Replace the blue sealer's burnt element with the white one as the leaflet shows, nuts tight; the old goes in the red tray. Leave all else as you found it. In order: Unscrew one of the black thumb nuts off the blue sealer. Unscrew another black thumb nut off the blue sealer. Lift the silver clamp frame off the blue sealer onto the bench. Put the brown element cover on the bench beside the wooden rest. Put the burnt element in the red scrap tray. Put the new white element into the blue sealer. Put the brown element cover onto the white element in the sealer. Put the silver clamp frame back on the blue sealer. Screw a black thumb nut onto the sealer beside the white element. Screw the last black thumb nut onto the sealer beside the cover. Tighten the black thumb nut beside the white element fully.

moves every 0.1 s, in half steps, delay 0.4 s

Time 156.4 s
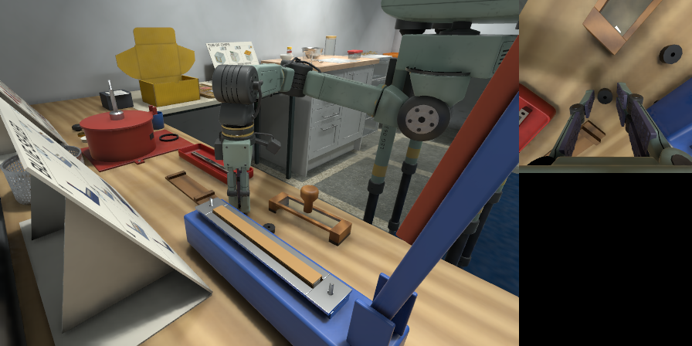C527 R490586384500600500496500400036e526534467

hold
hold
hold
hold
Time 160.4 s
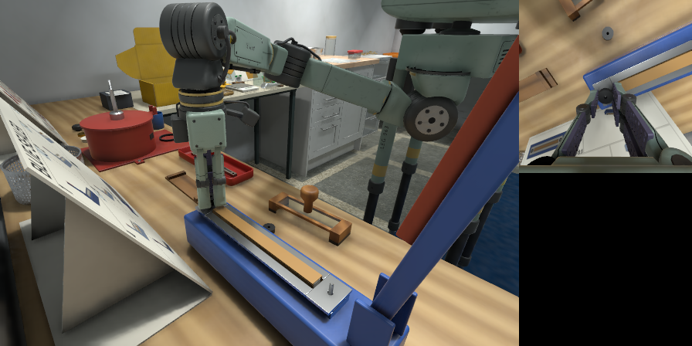C527 R480564355500600500508500400022e518520435

R500502500500622500500
R500502500500622500500e502496500
R500502500500620500500
R500502500500622500500e498504500
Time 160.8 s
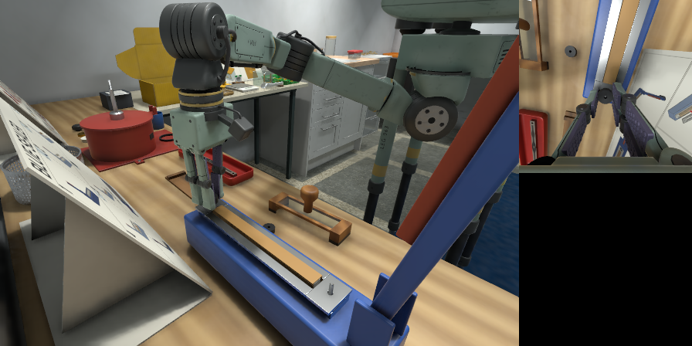C527 R480564355500600500427500431022e520515435

R500502500500622500500e495506497
R500502500500622500500
R500502500500622500500e498504499
R500502500500620500500
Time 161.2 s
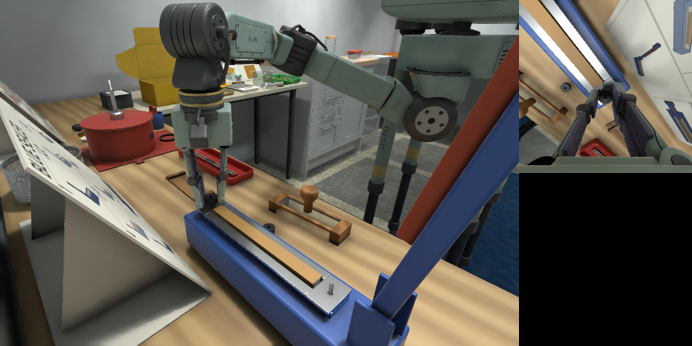C527 R480564355500600500401500514022e521513435

R500502498500620500500e500502498
R500502498500622500500e498504499
R500502498500622500500
R500502498500620500500e498504500
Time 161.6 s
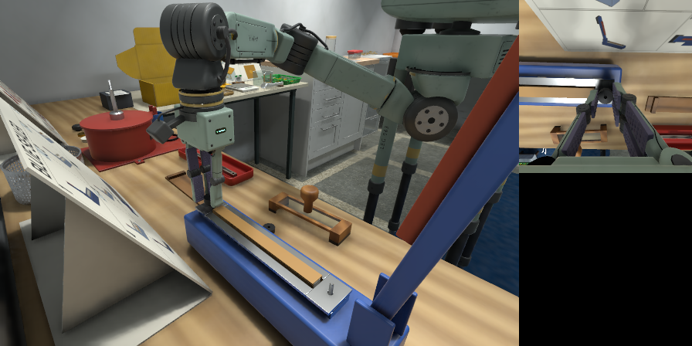C527 R480564355500600500448500586022e521513435

R500502498500622500500
R500502498500620500500e500502498
R500502498500622500500e498508500
R500502498500614500500
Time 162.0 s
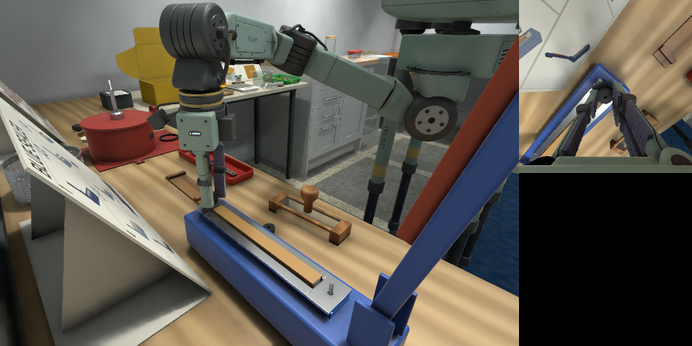C527 R480564355500600500534500594022e521513434

R500502498500572500500
R500502498500520500510
R500502498498456500508
R500502498498406500500
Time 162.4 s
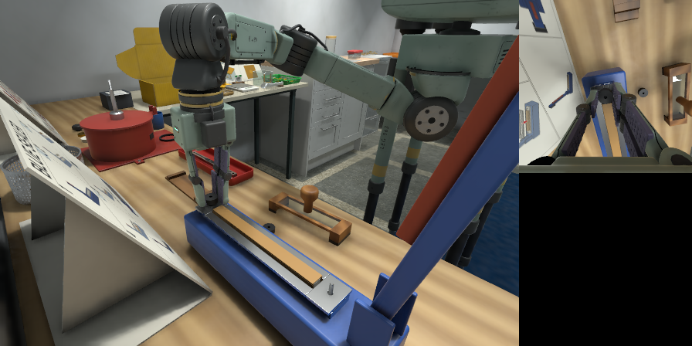C527 R480564355500600500594500533022e521513434

R500502498500382500500
R500502498500376500500
R500500500500378500500
R500498500500380500500
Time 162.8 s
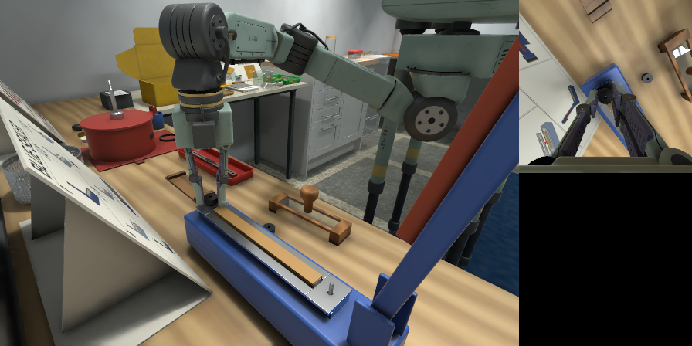C527 R480564355500600500594500534022e520514435

R500500500500378500500
R500500500500380500500
R502500500500380500500e491526498
R502500500500380500500
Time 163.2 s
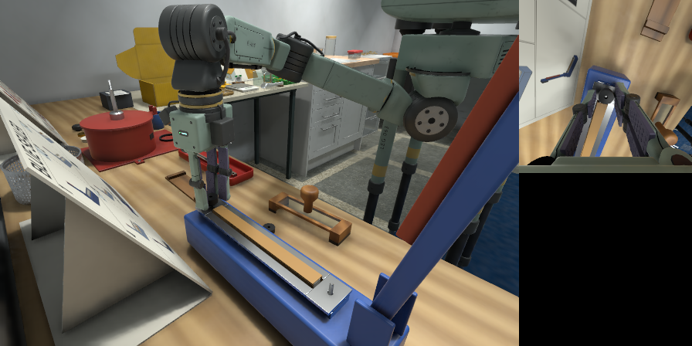C527 R480564355500600500532500595030e518519434

R500502500500380500500e498508500
R499500502500380500500e502492500
R500498502500382500500
R500500500500378500500
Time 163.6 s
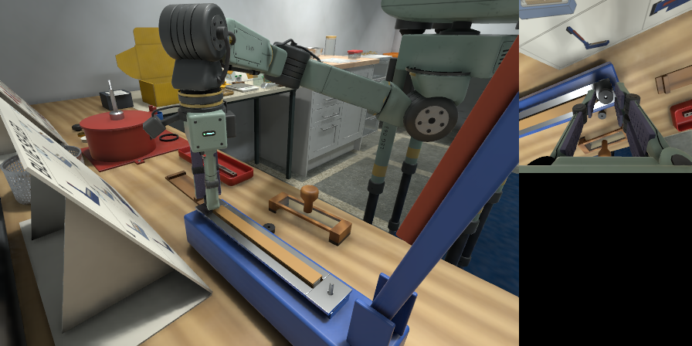C527 R480564354500600500446500584030e517524434

R500502500500378500500e500500502
R500500500500380500500e505486503
R500498502500380500500
R500500500500382500500
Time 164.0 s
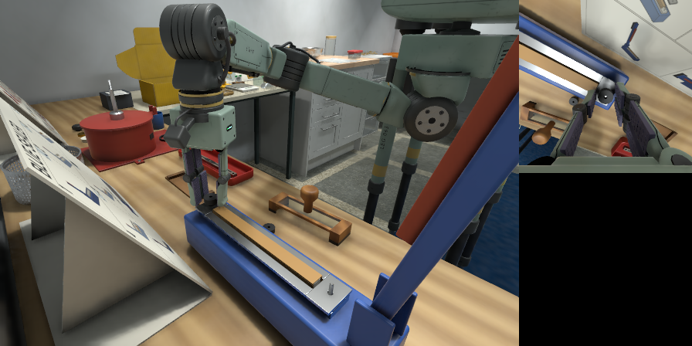C527 R480564355500600500401500512030e517525434

R498500499500382500500e500498500
R500500500500378500500e502490500
R500498502500378500500
R500500500500378500500
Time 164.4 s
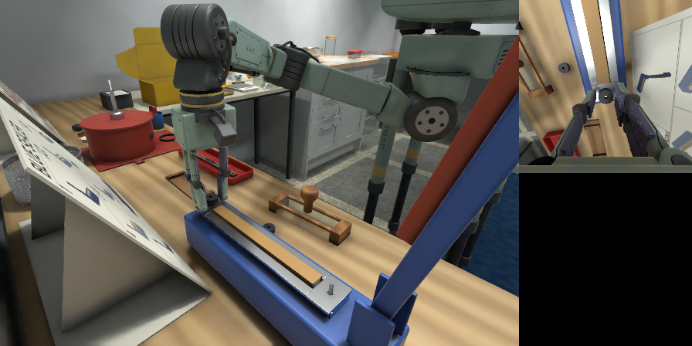C527 R480564355500600500429500430030e517524434

R498500499500380500500
R500500498500390500500
R500500500500428500500
hold
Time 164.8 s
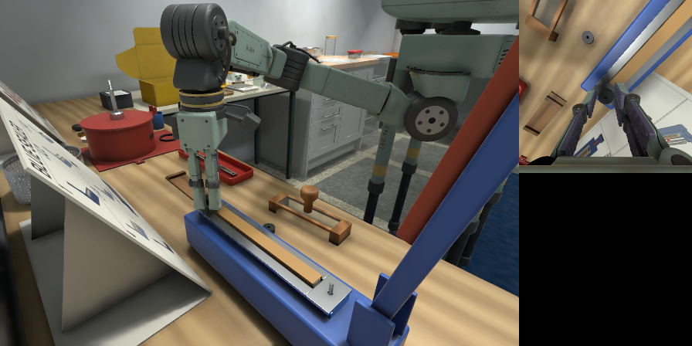C527 R480564355500600500510500401030e517525434

hold
hold
R500500500500502500488
R500500500500512500500
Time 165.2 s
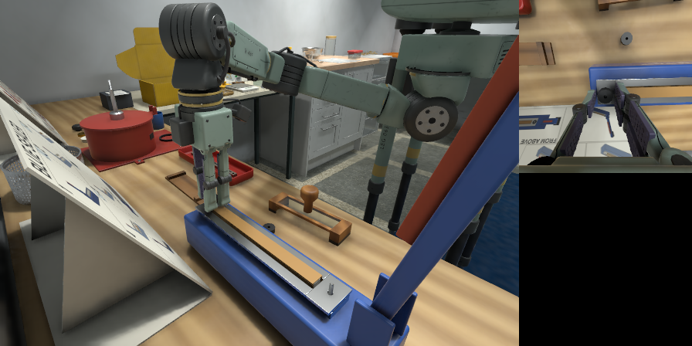C527 R480564355500600500568500427030e516527434

R500500500500552500500e509468504
R500502500500594500500
R500500500500614500500
R500500500500620500495e509474502
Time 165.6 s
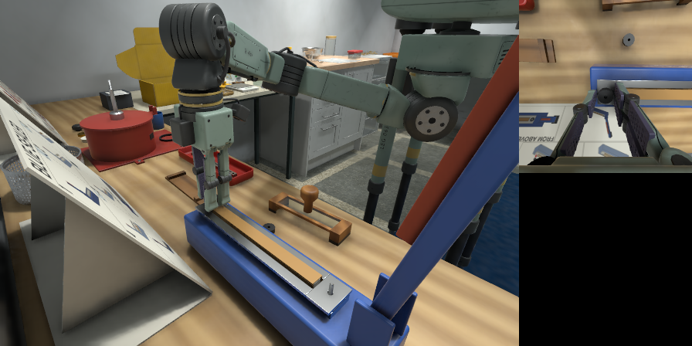C527 R480564355500600500566500424023e516527434

R500500500500620500500e506482500
R500500500500620500500
R500500500500618500500
R500500500500620500500
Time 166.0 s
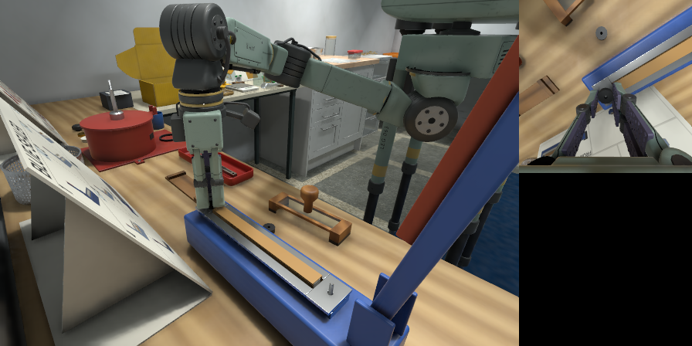C527 R480564355500600500494500400022e518520435

R500500500500622500500
R500500498500624500500
R500500498500620500500e503488497
R500500498500618500500e498504499
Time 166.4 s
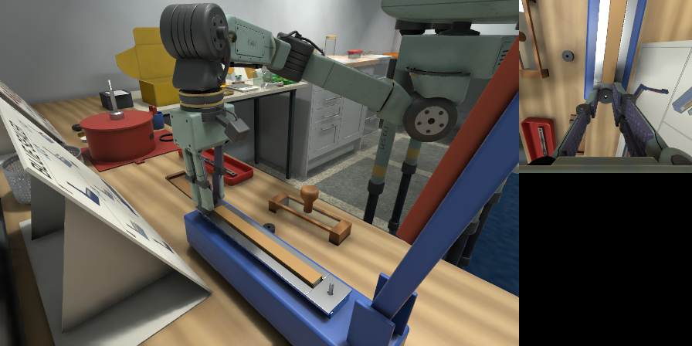C527 R480564355500600500420500441022e520516435

R500500500500618500500e496508499
R500500500500618500500
R500500500500622500500e498504499
R500500498500622500500
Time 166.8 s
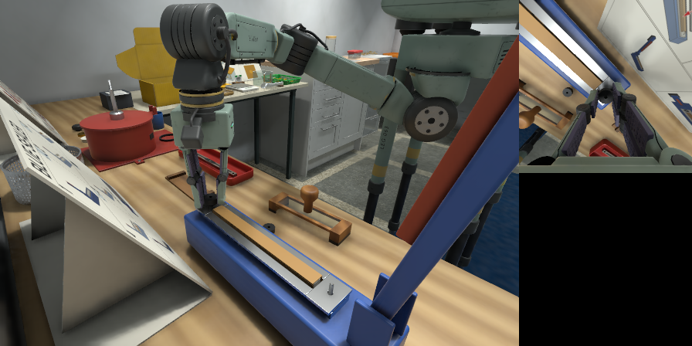C527 R480564355500600500404500527022e521514435

R500500498500622500500e504492499
R500500500500620500500e498502499
R500500500500618500500
R500500500500620500500e500502498
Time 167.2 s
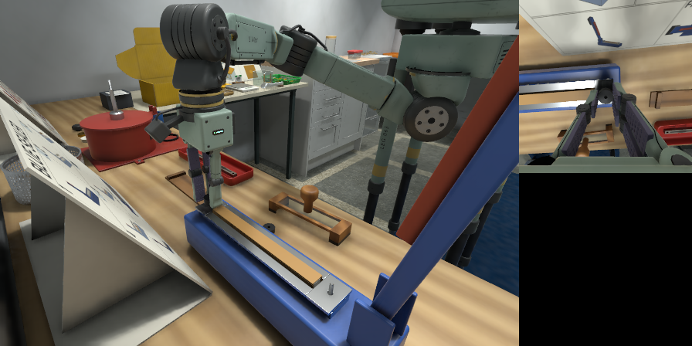C527 R480564355500600500460500591022e521514434

R500500500500620500500e498506499
R500500500500622500500
R500500500500622500500e498502500
R500500500500612500500
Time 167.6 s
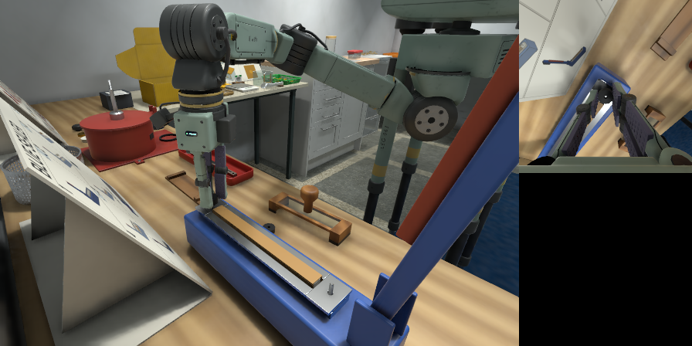C527 R480564355500600500544500590022e521513434

R500500500500572500500
R500500500500520500510
R500500500500456500508
R500500500500406500500
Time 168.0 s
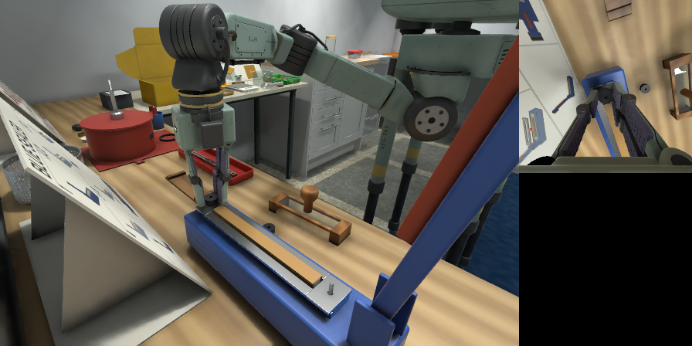C527 R480564355500600500597500524022e521513434

R500502500500384500500e488530501
R500500498500380500500
R500500500500378500500
R502500500500380500500
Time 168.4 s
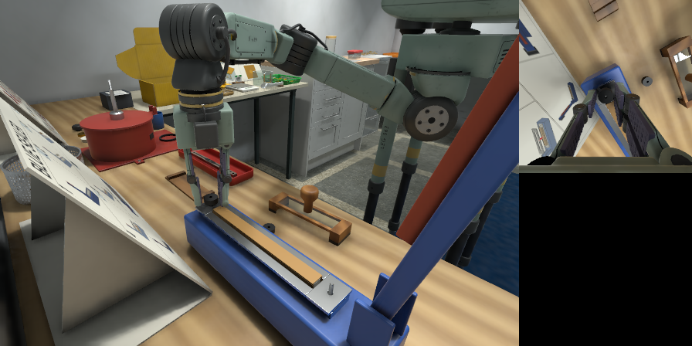C527 R480564355500600500589500545030e520514434

R502500500500380500500
R500502500500380500500
R500500500500380500500
R500500500500382500500
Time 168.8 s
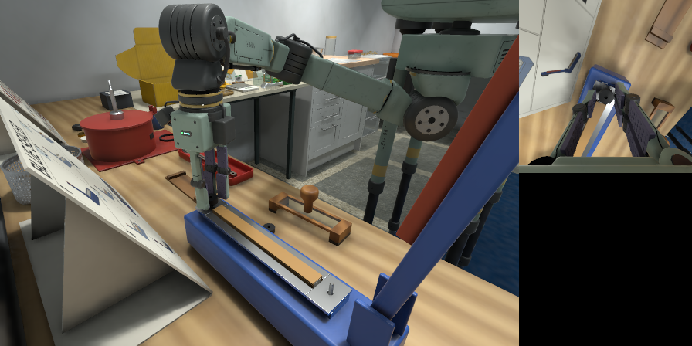C527 R480564355500600500521500598030e518520435

R500500500500378500500
R500500500500380500500e502496500
R500500500500380500500
R500498502500378500500
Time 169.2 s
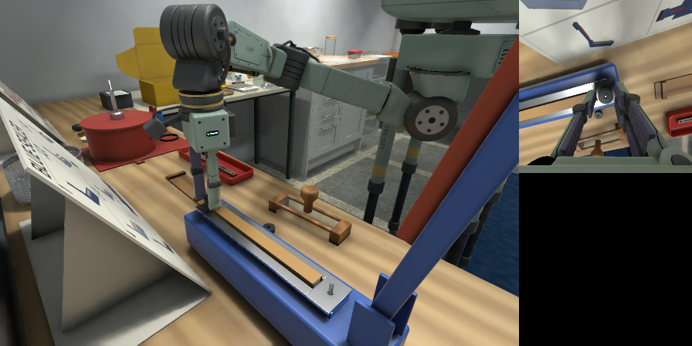C527 R480564354500600500437500578030e517524434

R500500502500378500500e498504500
R500500500500380500500e502490500
R500500500500380500500
R500500500500378500500
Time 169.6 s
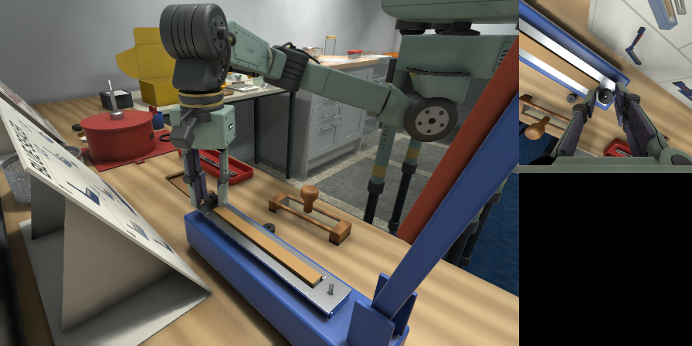C527 R480564355500600500400500500030e517524434

R500502500500378500500e502494501
R500500500500378500500
R499498502500380500500e500500500
R498500500500376500500
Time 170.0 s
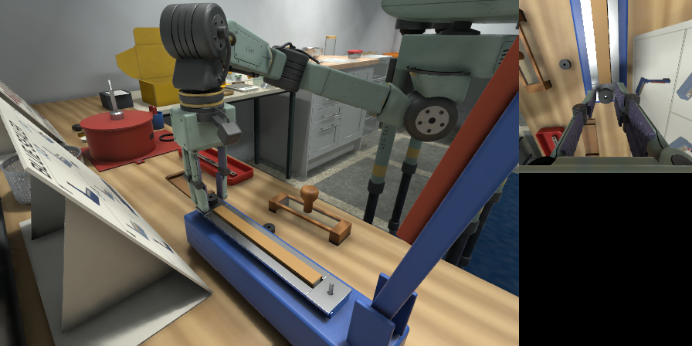C527 R480564355500600500436500423030e517525434

R498500500500380500500
R500500498500386500500
R500500500500430500500
hold
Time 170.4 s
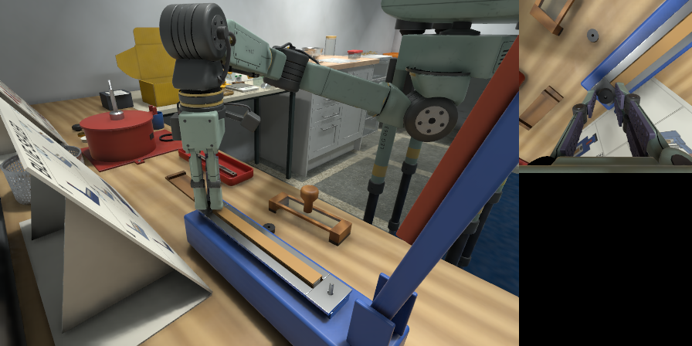C527 R480564355500600500520500402030e517524434

R500500500
hold
R500500500500500500500
hold
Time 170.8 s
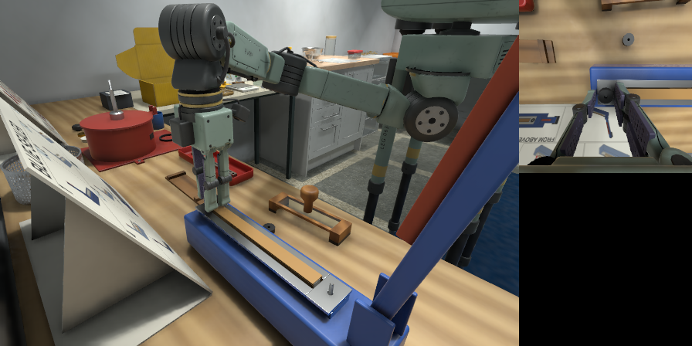C527 R480564355500600500568500427030e516527434

R500500500500502500488
hold
R500500500500530500500e507474504
R500500500500576500500
R500498502500608500500e512466505
R502498500500618500500
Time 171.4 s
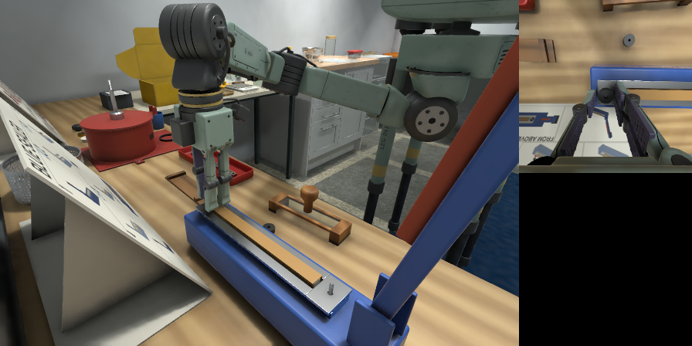C527 R480564355500600500568500426029e516526434

R502498500500620500500
R502498500500620500500e502490500
R502498500500622500500
R502498500500618500500
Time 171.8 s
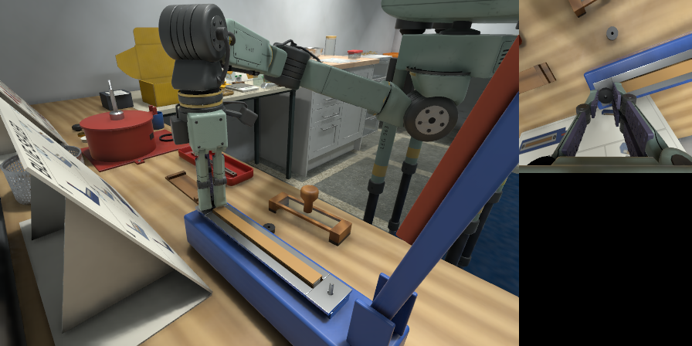C527 R480564355500600500516500401022e518520435

R502498500500622500500
R502498500500622500500
R502498500500622500500
R501498498500620500500e503492497
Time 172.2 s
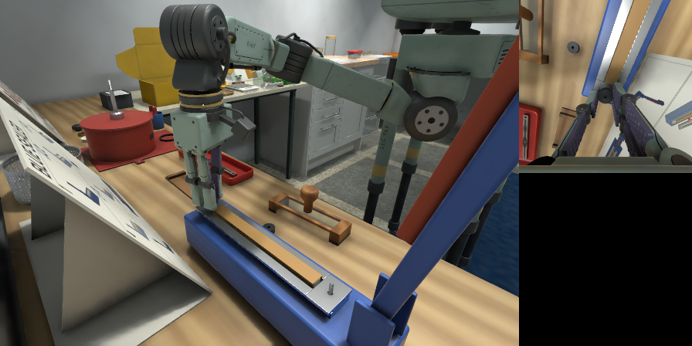C527 R480564355500600500434500425022e519517435

R501498498500622500500e495510497
R500498498500622500500
R500498498500620500500e500500498
R500498498500622500500e497506497
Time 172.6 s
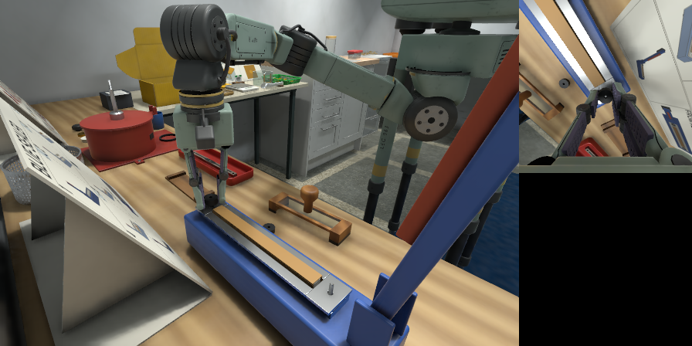C527 R480564355500600500400500503022e521513435

R500498498500618500500
R500498498500618500500e502498500
R500498498500622502500e500500500
R500498498500620502500
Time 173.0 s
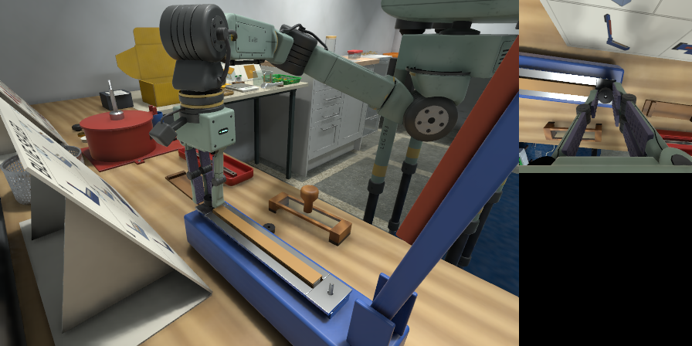C527 R480564355500600500441500580022e520514434

R498498500500618500500e500500500
R498498500500618500500e498504500
R498498500500620500500e498504500
R500498500500620502500e500502500
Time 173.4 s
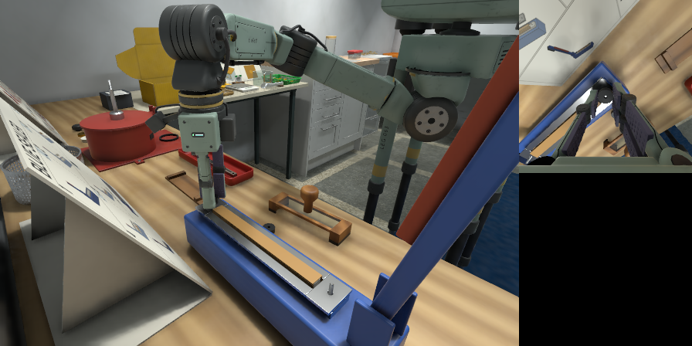C527 R480564355500600500525500597022e521513434

R500498500500596500500
R500498500500548500500
R500498500500488500510
R500498500500428500508
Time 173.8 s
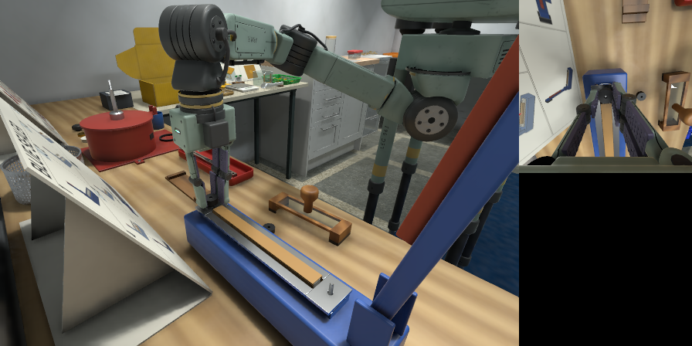C527 R480564354500600500590500543022e520514434

R500500500500392500500
R500502500500382500500
R500502500500380500500
R502500500500380500500
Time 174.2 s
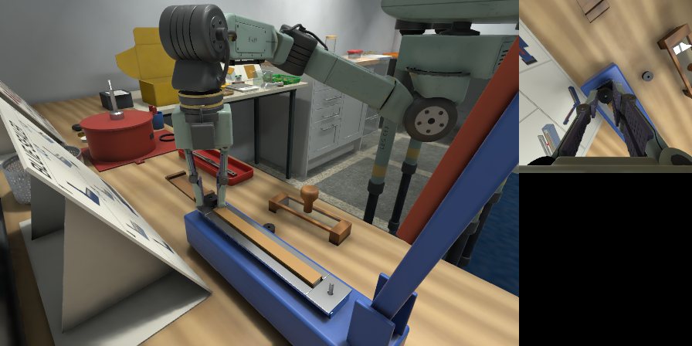C527 R480564354500600500597500526026e520514434

R500500500500380500500
R500500500500378500500
R500500500500380500500
R502500500500380500500
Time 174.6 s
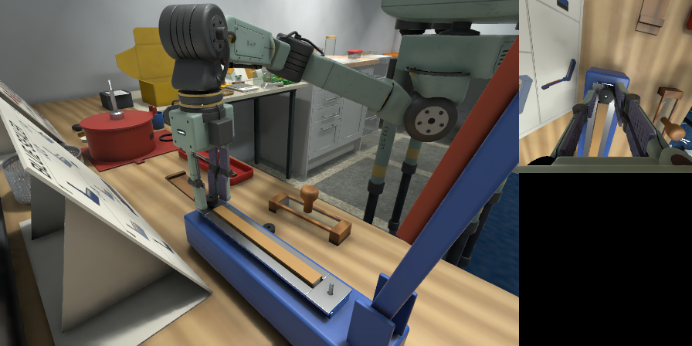C527 R480564355500600500543500590030e519519435

R500500500500380500500
R500500500500380500500e500500500
R500500502500380500500
R500500502500380500500
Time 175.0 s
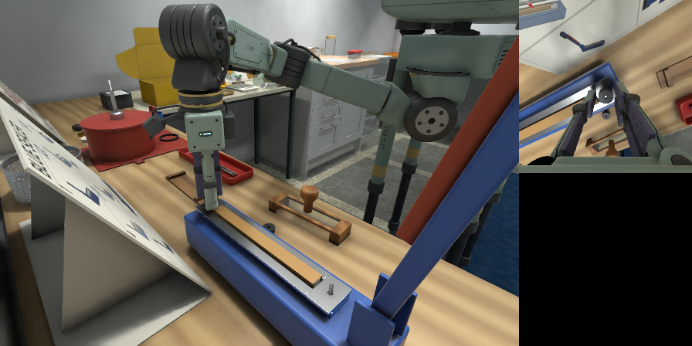C527 R480564355500600500456500590030e517523434

R500500500500382500500
R500500500500380500500e502490501
R500500500500380500500
R499498502500378500500
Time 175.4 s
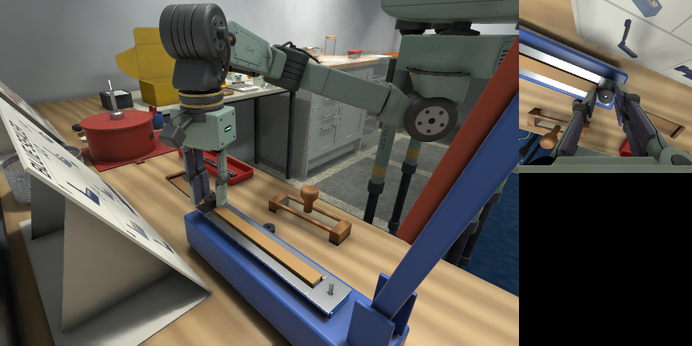C527 R480564355500600500402500522030e517524434

R500502500500378500500e500502502
R500500500500378500500e504486501
R500498500500380500500
R498500500500382500500
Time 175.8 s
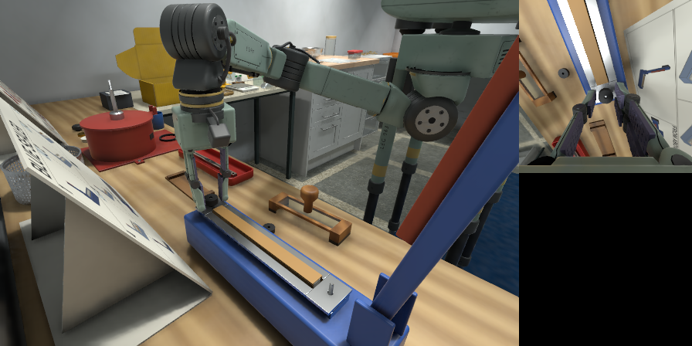C527 R480564355500600500421500438030e517525434

R500502498500380500500
R500500500500380500500
R500498500500406500500
R498500500500454500500
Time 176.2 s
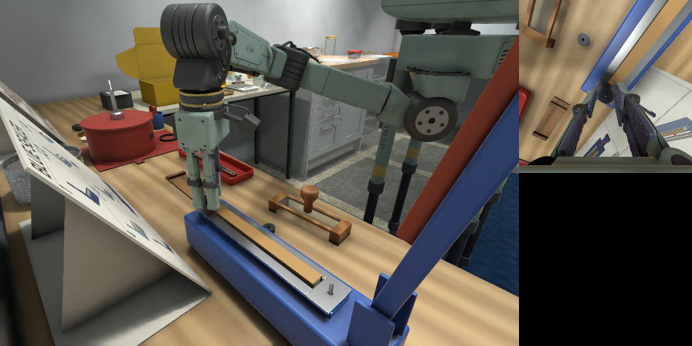C527 R480564355500600500499500400030e517525434

hold
hold
hold
R502500500500502500488
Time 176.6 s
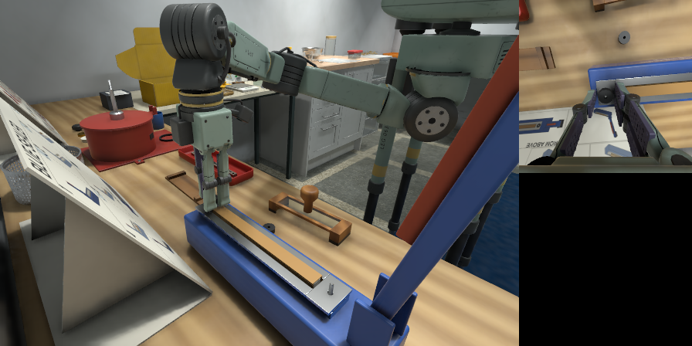C527 R480564355500600500567500426030e516527434

R502500500500512500500e502488501
R500500500500552500500e512460505
R500500502500594500500
R502498500500616500500
